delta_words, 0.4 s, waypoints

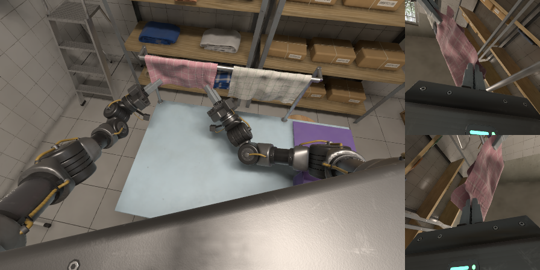R 22 507 494, -55 -41 73, -66 -31 -68, 2. L -171 518 539, 80 -34 50, -42 29 86, 2. Base. Head -12 60. Camera 721, 0 87 50, 100 0 0

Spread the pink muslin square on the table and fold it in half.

R left 1 down 2 near 4 tipnear 1 ccw 1 tipleft 1 L left 1 down 1 near 5 tipnear 1 cw 1 tipright 1 close 1 B500500500 E499500
